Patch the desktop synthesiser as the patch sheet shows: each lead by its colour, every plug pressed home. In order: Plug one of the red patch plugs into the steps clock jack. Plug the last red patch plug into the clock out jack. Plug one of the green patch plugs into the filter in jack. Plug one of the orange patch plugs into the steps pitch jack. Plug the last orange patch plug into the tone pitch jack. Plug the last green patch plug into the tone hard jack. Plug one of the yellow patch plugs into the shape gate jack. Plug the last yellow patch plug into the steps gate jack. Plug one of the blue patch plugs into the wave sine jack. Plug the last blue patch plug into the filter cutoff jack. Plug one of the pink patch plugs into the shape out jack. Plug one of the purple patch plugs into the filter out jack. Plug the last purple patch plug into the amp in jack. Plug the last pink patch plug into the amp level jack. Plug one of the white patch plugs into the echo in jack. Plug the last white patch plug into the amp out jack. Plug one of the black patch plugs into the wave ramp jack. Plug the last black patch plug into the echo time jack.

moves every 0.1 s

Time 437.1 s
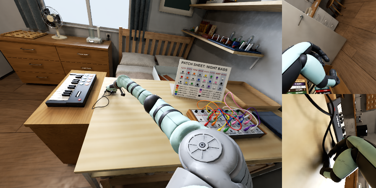C538 R458633412496587549400499493002t515528590i515548591m505536561e526583337 L344581196501598483600500501013t514478591i514443591m505463562e407528140 E455532

Rt502515491i503487491m500500497
R502491498t501512494i502489494m500500497
R503479496t500507496i501493496
R506464494500501500500t500505498i500494497m500500497
R510449492500502500500t501506497i500493496
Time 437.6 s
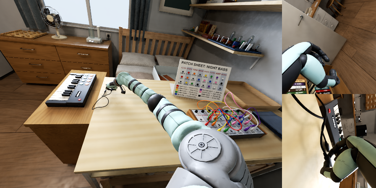C538 R459624411497587549400500493001t514528589i515548591m506537557e533581339 L344581196501598483600500501013t514478591i514443591m505463562e407528140 E455532

R520445490498505500500t502509496i502492495m500500497
R531449488495509500500t502511495i502490494
R541458488492512501500t502513493i503488492m500501498
R549467488490514501500t502514492i502487491
R554474488489515502500t502516491i502485489
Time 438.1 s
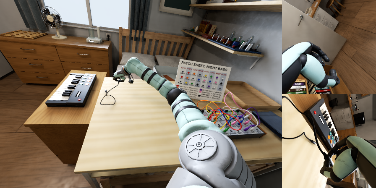C538 R477600405505591541401500512001t515529589i515547591m506537553e555572342 L344581196501598483600500501013t514478591i514443591m505463562e407528140 E455532

R557478488488516503500i503485490
R558482489487518503500t503518490i504483489
R560484489486520504500
R560485489486520506500
R559487489486520507500e542458476
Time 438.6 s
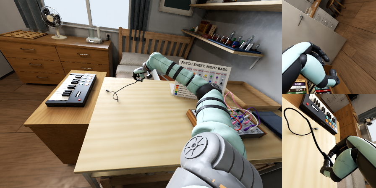C538 R509591399507598516411499546000t515529589i515547591m506537553e583557335 L344581196501598483600500501013t514478591i514443591m505463562e407528140 E455532

R555488489487520508500e535459474 Le499497502
R547489489489518508500e528486477
R543491489490516507500e525516480 Le499500502
R549490489490518509500e527527477 Le499501501
R557490487489522511500
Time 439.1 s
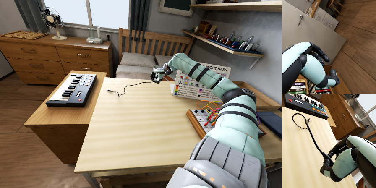C538 R535587393493600495432499573000t516529589i515547591m506537553e600555322 L344581196501598483600500501013t514478591i514443591m505463562e406528140 E455532

R562489484490524513500
R562488482491524514500
R562489481492523515500
R561490480493523515500
R560490478495523516500
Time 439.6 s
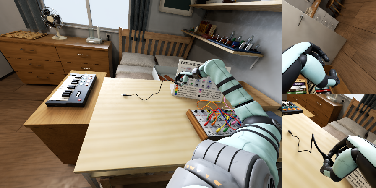C538 R568581384462592489471499596000t516529589i515547591m506537553e615567302 L344581196501598483600500501013t514478591i514443591m505463562e406528140 E455532

R560490476497523516500
R560491474498523516500
R559492473499522516500
R557493471501521516500
R557493470502521515500e501516459
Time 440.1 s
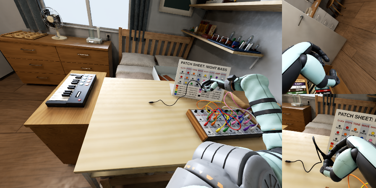C538 R599576371435575510514499599000t516529590i515547591m506537553e622575277 L344581196501598483600500501013t514478591i514443591m505463562e406528141 E455532

R556495468503520514500e498516462
R554497466504518513500e496515465
R553498464505517511500t501517490i504483487
R551500463505516510500
R549504461505514509500
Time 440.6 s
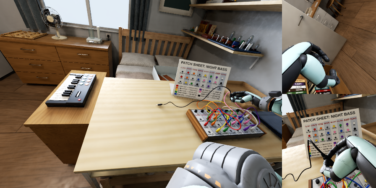C538 R628574354427557539547500588000t515529590i516547591m506537553e619582257 L344581197501598483600500501013t514478591i514443591m505463562e406528141 E455532

R546507459505513508500
R542516462504510506500e490514483
R537529468502505503500e491515494
R526542481e491517502
R512553495e489523509
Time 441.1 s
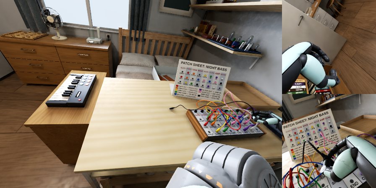C538 R650587337429547553559499581000t515530589i516547591m506537553e614590251 L344581197501599483600500501013t514478591i514443591m505463562e406528141 E455532

R502553504
R498545508
R497534507
R498524505
R499514503
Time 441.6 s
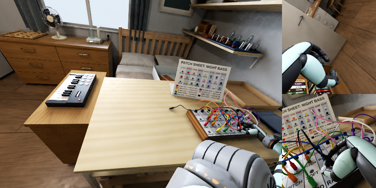C538 R650610340429547552559500581000t515530589i516547591m506537553e609600256 L344581196501598483600500501013t514478591i514443591m505463562e406528141 E455532

hold
Rt502515493i504484489
R500499499t502510496i503488492m500501499
Rt501506498i502491495
R499500500501500501500i502491494
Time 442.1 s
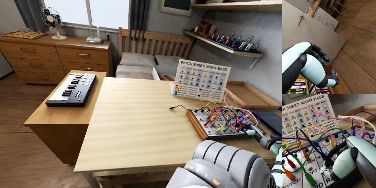C538 R649612340429547552559500581001t515529590i515547591m506538552e609600256 L344581196501598483600500501013t514478591i514443591m505463562e406528141 E455532

R497501501502500501500
R495503501504500501500t501508497
R493504500505500502500
R494504500504500502500
R496503501503500501500
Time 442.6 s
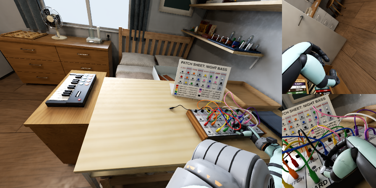C538 R647614341428542555559496581002t515528590i516547591m506538552e606604256 L344581196501598483600500501013t514478591i514443591m505463562e406528141 E455532

R498501500
hold
hold
R500499500
hold
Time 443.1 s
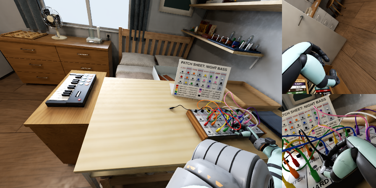C538 R646614341428541556559495580002t515528590i516547591m506538552e605605256 L344581196501598483600500501013t514478591i514443591m505463562e406528141 E455532

hold
R500500501
hold
R500499500
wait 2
R502498498
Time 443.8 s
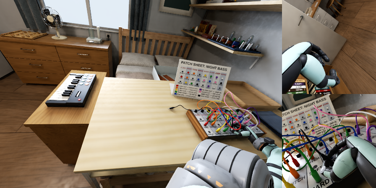C538 R646615341428541556559495580002t515528590i516547591m506538552e605605257 L344581196501598483600500501013t514478591i514443591m505463562e406528141 E455532

R503497498
R502499500
R501501501
R500501502
R500501503
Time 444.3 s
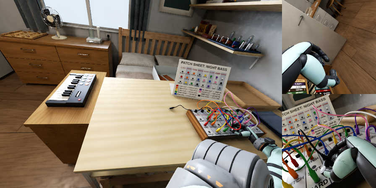C538 R646615342428541556559495580002t515528590i516547591m506538552e605605257 L344581196501598483600500501013t514478591i514443591m505463562e406528141 E455532

R501501502
R501501501
R500501501
R500500500
hold
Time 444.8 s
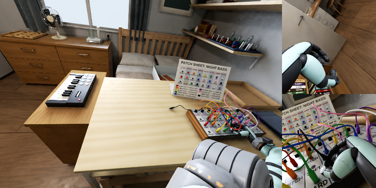C538 R646616342428541556559495580002t515528590i516547591m506538552e605605258 L344581196501598483600500501013t514478591i514443591m505463562e406528141 E455532

R501499499
R502499498
R503498497
R504498496t501510495i502490493
R504499496t501512494i502488492
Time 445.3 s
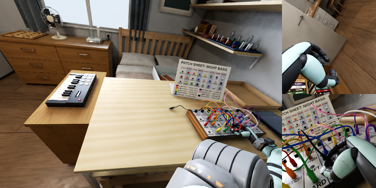C538 R647616341428541556559495580002t515528590i516547591m506538552e606604258 L344581196501598483600500501013t514478591i514443591m505463562e406528141 E455532

R504499497t502514493i503486491
R504499497t502516492i503485489
Rt502517490i503483487
Rt502518489i504482486
hold
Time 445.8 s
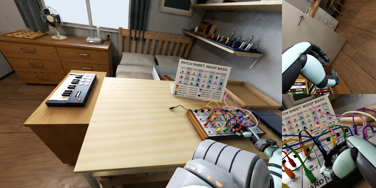C538 R648616341428541556559495580001t515529590i516547592m506538552e606604258 L344581196501598483600500501013t514478591i514443591m505463562e406528141 E455532

Rt502518490
hold
hold
R502500498
R502500497
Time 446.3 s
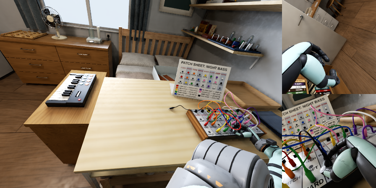C538 R648616341428541556559495580001t515529590i516547592m506538552e606604258 L344581196501598483600500501013t514478591i514443591m505463562e406528141 E455532

R502501497
R502503497
R501504498
R501505498
R502506498
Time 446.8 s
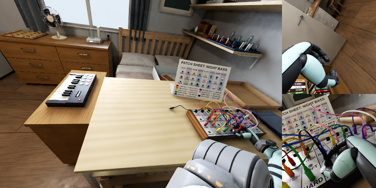C538 R649617340428541556559495580001t515529590i516547592m506538552e606604258 L344581196501598483600500501013t514478591i514443591m505463562e406528141 E455532

R502507498
R502507498
R501508498
R501509498
Rt501517489i504482487
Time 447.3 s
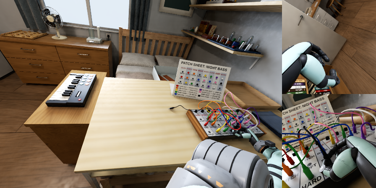C538 R649618341428541556559494580001t517530590i516548592m506538552e607604259 L344581197501598483600499501013t514478591i514443591m505463562e407528141 E455532

R501508499
hold
hold
hold
hold
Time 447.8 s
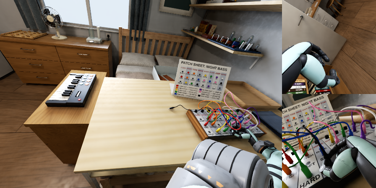C538 R649619340428541556559495580001t517530590i515548592m506538552e606604259 L344581196501598483600500501013t514478591i514443591m505463562e406528141 E455532

R500504498
hold
R500505498
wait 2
R500503498t500509495i502490494
R500502498t500499500i500499500
R501500498i500501500
R502498497t500498500i500501500
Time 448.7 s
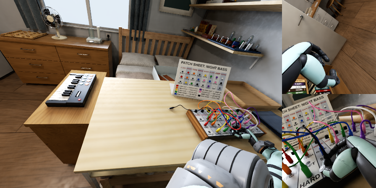C538 R649619340428541556559495580003t517529590i515550592m506538552e606604259 L344581196501598483600500501013t514478591i514443591m505463562e406528141 E455532

R505494495t500498500i500501500
R508489493t500497500i500502499
R511485491t499493501i499507499m500499504
R512481490t498495501i499506500m500498506
R512478490i499504500m500500506
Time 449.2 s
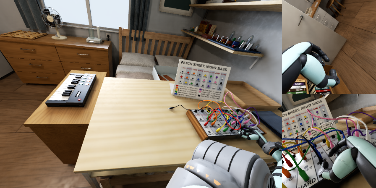C538 R653613336428541556559495580011t516523590i514556592m506537555e609600257 L344581196501598483600500501013t514478591i514443591m505463562e406528141 E455532

R513474488i500501500m500500505e509487497
R517463483m500500504
R518453479m500499504
R508447481500499500500
R493445487500497499500
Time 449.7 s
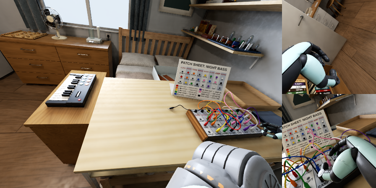C538 R661591327428541555559495581012t515522591i514557592m506536562e615588252 L344581197500598483600500501013t514478591i514443591m505463562e406528141 E455532

R476449497499494499500
R462457506498491498500
R453467512498489497500e500495492
R447476515498488497500
R445483517498487497500
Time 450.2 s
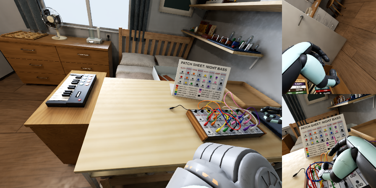C538 R639571330422548541545496589012t515522591i514557592m505536562e616583244 L344581197500598483600500501013t514478591i514443591m505463562e406528141 E455532

R444487517498485496500
R443490518498484495500
R442493518498484495500e505498514
R442494517499483495500e505500518
R441495517499483494500e507496523
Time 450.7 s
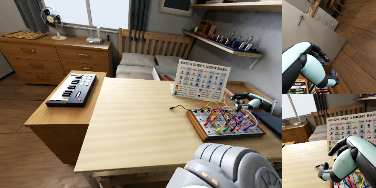C538 R607566338419557515517497599012t515522591i514557592m505536562e619581249 L344581197501598483600500501013t514478591i514443591m505463562e406528141 E455532

R440495516499483494500e507495525
R440495514500482494500
R440496513500482494500
R440497512500482494500
R439497510501481494500e503491542
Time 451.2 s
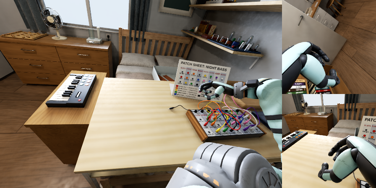C538 R574565344427567488483498598012t515522591i514557592m505536562e622576266 L344581197501598483600500501013t514478591i514443591m505463562e406528141 E455532

R439497509502482493500e500490546
R439497508502482494500e497488548
R438498507502482494500
R438498506503483494500
R439498505504484495500
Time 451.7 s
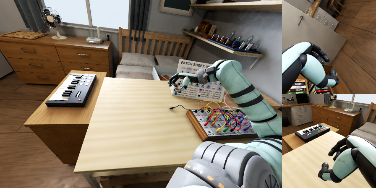C538 R540565347444576468450500587012t515522591i514557592m505536562e619566292 L344581196501598483600500501013t514478591i514443591m505463562e406528141 E455532

R438498505504484496500
R438498505504485496500
R438498505504486496500
R441498504505487497500
R448498503505488498500
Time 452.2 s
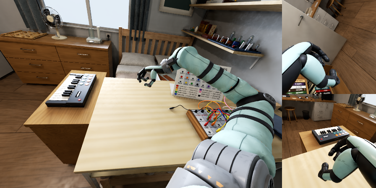C538 R507565349462583459427501569012t515522591i514557592m505536562e604548318 L344581196501598483600500501013t514478591i514443591m505463562e406528140 E455532

R457498503504489498500
R468498502504490498500
R478498502504492499500
R489497501503496500500
R497498500
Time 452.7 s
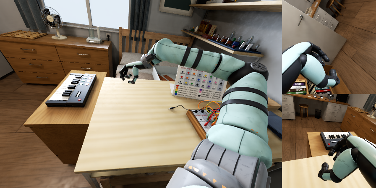C538 R491565350473586458417501556012t515522591i514557592m505536562e590530325 L344581196501598483600500501013t514478591i514443591m505463562e407528140 E455532

hold
hold
hold
hold
R501498498
R502498497
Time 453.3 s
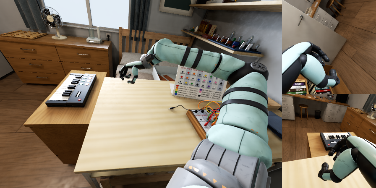C538 R491565350472587458417500556012t515522591i514557592m505536562e590530325 L344581196501598483600500501013t514478591i514443591m505463562e406528140 E455532

hold
R501498499
hold
hold
B499498498
B494492491
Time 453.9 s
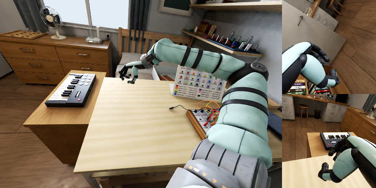C538 R491565350472587458417501556012t515522591i514557592m505536562e590531326 L344581196501598483600499501013t514478591i514443591m505463562e407528140 E455532

B488483481
B482474472
B476466464
B470460456
B466455450
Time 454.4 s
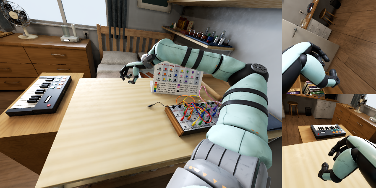C538 R492565350472586458417500556012t515522591i514557592m505536562e586531325 L345581196501598483600500501013t514478591i514443591m505463562e406528137 E455532

B464451446
B462449443
B461449442
B461449443
B464451446
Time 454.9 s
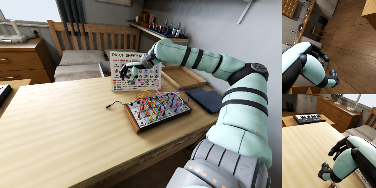C538 R491565350472586458417500556012t515522591i514557592m505536562e584531325 L344581196500598482600500501013t514478591i514443591m505463562e404528136 E455532

B467456450
B471461456
B476467464
B482475473
B488484482
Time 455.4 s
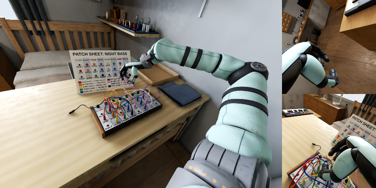C538 R490565350472586458417500556012t515522591i514557592m505536562e586530325 L343580196500598482600500501013t514478591i514443591m505463562e404528139 E455532

B495492491
B499494494
B500487488
B500477479
B500466469
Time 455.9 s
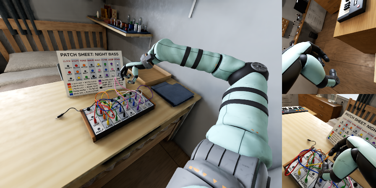C537 R492565350473587459417501556012t515522591i514557592m505536562e589531327 L345582197501599483600499502013t514478591i514443591m505463562e408528139 E455532

B499456460
B498448453
B498442448
B498438444
B497436441
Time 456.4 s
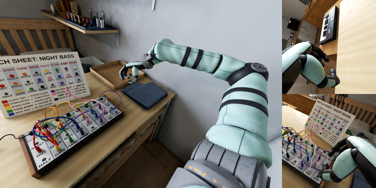C538 R491565350472587458417500556012t515522591i514557592m505536562e586531324 L344581196501598483600499501013t514478591i514443591m505463562e406528135 E455532

B497436440
B497438442
B497441446
B498446451
B499453458
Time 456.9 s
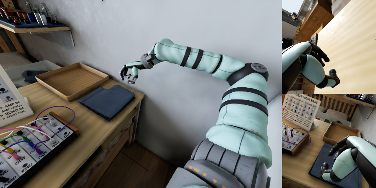C538 R491565349472586458417500556012t515522591i514557592m505536562e586531323 L344580196500598482600500501013t514478591i514443591m505463562e405528135 E455532

B499462466
B499472475
B500484484
hold
hold
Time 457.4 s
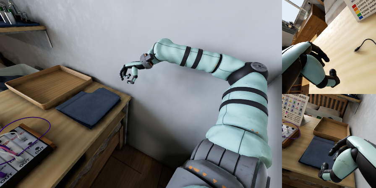C538 R490565349472586458417500556012t515522591i514557592m505536562e589530324 L343581196500598482600500501013t514478591i514443591m505463562e405528139 E455532

hold
hold
hold
hold
hold
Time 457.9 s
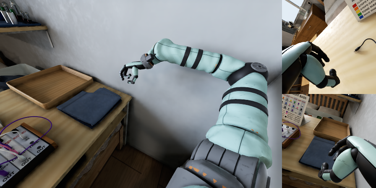C538 R491565350472586458417500556012t515522591i514557592m505536562e590531325 L344581196500598483600500501013t514478591i514443591m505463562e406528140 E455532

hold
hold
E509500
E531500
E561501
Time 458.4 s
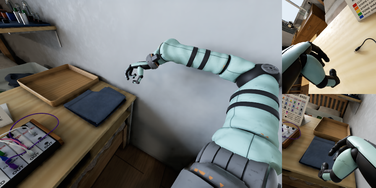C538 R500565350469587461421500562012t515522591i514557592m505536562e597530319 L342581208499598483600500494013t514478591i514443591m505463562e400528148 E459532

E593501
E620501
E639500
E646500
E641501
